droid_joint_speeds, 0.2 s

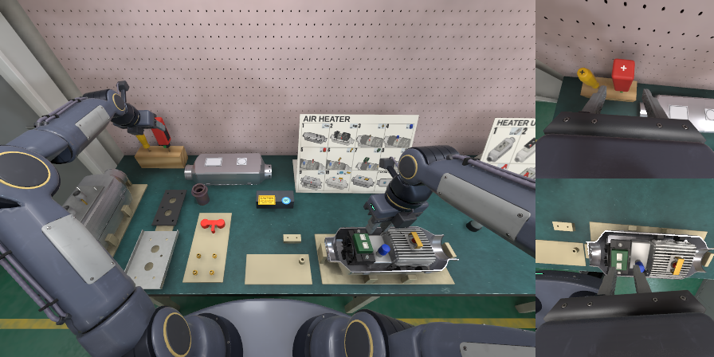R joints 12 -7 10 120 -21 67 -4, 311 -279 193, 0 0 -100, 16 -99 0, 30. L joints 26 36 18 61 -24 42 -10, 689 420 225, 64 1 -77, 1 -100 0, 65. Torso joints 516. Base. Head 0 49. Camera 51 1 678, 66 0 -75, 0 -100 0

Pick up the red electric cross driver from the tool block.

[0.00, 0.00, 0.00, 0.00, 0.00, 0.00, 0.00, 0.73, 0.03, 0.00, 0.02, 0.00, 0.02, -0.02, -0.03, 0.41, 0.000, 0.000, 0.000, 0.00, 0.00, 0.00]
